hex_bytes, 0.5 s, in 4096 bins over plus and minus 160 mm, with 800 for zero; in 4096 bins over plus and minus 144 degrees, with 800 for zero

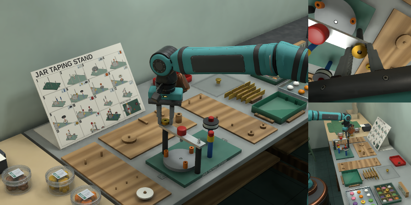R 38 860 1444, 0 100 0, -99 0 16, 29. Base. Camera 997, 0 48 88, 100 0 0

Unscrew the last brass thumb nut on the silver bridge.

8007FF8007FD7FE4ACFFF800800800
